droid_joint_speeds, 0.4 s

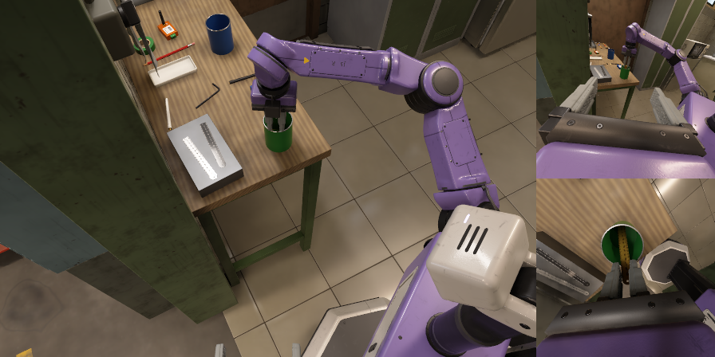R joints 127 42 71 78 70 129 51, 542 -255 123, -2 1 -100, -89 -45 1, 17. L joints 152 108 92 142 122 66 -17, 281 195 292, 54 -83 -14, -84 -54 2, 94. Torso joints 498. Base. Camera 215 219 904, 29 -38 -88, -84 -54 -5

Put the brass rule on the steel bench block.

[0.21, -0.19, -0.07, -0.22, 0.01, 0.26, -0.22, 0.88, 0.00, 0.00, 0.00, 0.00, 0.00, 0.00, 0.00, 0.00, 0.000, 0.000, 0.000, 0.000]
